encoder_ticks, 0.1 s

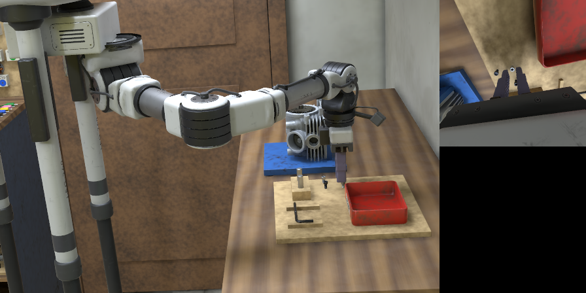R joints 56 89 -90 106 89 -91 49, 728 -29 44, 0 0 -100, 1 -100 0, 16. Torso joints 641. Base. Camera 628 -1573 657, -10 94 -32, 99 8 -8
2690,3056,1030,3255,3060,1015,2606,16,641,0,0,2048

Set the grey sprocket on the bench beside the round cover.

2690,3059,1035,3254,3064,1010,2607,16,641,0,0,2048
